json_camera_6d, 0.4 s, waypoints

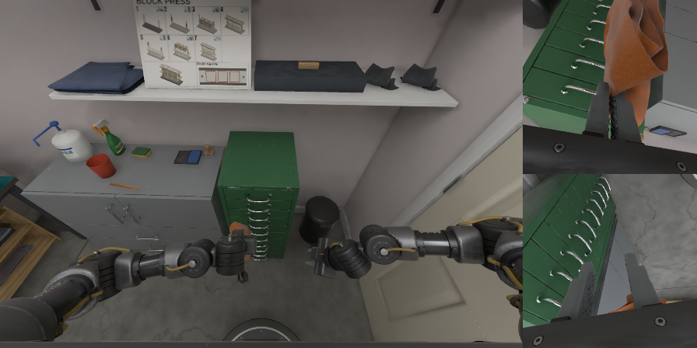R 175 295 707, -29 36 89, -27 86 -43, 33. L -65 229 709, 6 10 99, -100 4 6, 5. Base. Head 0 48. Camera 1637, 0 -67 -74
{"right": {"position": [0.175, 0.295, 0.707], "rotation": [0.918, 0.368, 0.150, -0.273, 0.858, -0.435], "gripper": 0.033}, "left": {"position": [-0.065, 0.229, 0.709], "rotation": [0.032, 0.994, -0.107, -0.997, 0.038, 0.060], "gripper": 0.005}, "base": [0.000, 0.000, 0.000], "head": [0.001, 0.839]}

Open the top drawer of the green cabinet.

{"right": {"position": [0.095, 0.199, 0.797], "rotation": [0.919, 0.148, 0.365, -0.096, 0.983, -0.157], "gripper": 0.033}, "left": {"position": [-0.198, 0.162, 0.686], "rotation": [0.045, 0.999, -0.011, -0.999, 0.044, -0.026], "gripper": 0.007}, "base": [0.000, 0.000, 0.000], "head": [0.001, 0.839]}
